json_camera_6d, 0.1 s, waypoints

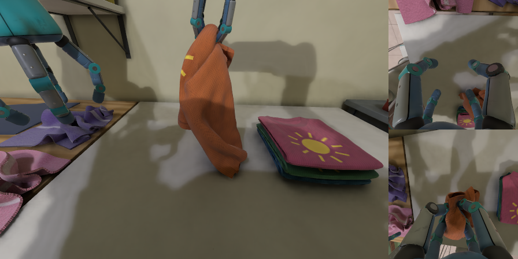R 27 -182 300, -15 67 73, 58 66 -48, 8, tips 0 -8 122, 11 0 123, 0 13 121, -7 0 121. L -189 -36 208, 7 83 56, -65 -38 65, 73, tips 0 43 123, 44 0 124, 0 -43 123, -44 0 124. Base. Head 5 31. Camera 258, 0 -85 -52
{"right": {"position": [0.027, -0.182, 0.300], "rotation": [0.797, -0.354, 0.489, 0.584, 0.656, -0.478], "gripper": 0.008, "thumb": [0.000, -0.008, 0.122], "index": [0.011, 0.000, 0.123], "middle": [0.000, 0.013, 0.121], "ring": [-0.007, 0.000, 0.121]}, "left": {"position": [-0.189, -0.036, 0.208], "rotation": [-0.755, 0.408, -0.514, -0.652, -0.384, 0.654], "gripper": 0.073, "thumb": [0.000, 0.043, 0.123], "index": [0.044, 0.000, 0.124], "middle": [0.000, -0.043, 0.123], "ring": [-0.044, 0.000, 0.124]}, "base": [0.000, 0.000, 0.000], "head": [0.080, 0.548]}

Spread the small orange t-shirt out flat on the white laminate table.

{"right": {"position": [0.026, -0.191, 0.293], "rotation": [0.804, -0.345, 0.484, 0.570, 0.678, -0.465], "gripper": 0.000, "thumb": [0.000, 0.016, 0.103], "index": [-0.025, 0.000, 0.092], "middle": [0.000, -0.018, 0.096], "ring": [0.025, 0.000, 0.093]}, "left": {"position": [-0.188, -0.036, 0.208], "rotation": [-0.755, 0.408, -0.513, -0.652, -0.384, 0.654], "gripper": 0.073, "thumb": [0.000, 0.043, 0.123], "index": [0.044, 0.000, 0.124], "middle": [0.000, -0.043, 0.123], "ring": [-0.044, 0.000, 0.124]}, "base": [0.000, 0.000, 0.001], "head": [0.078, 0.540]}
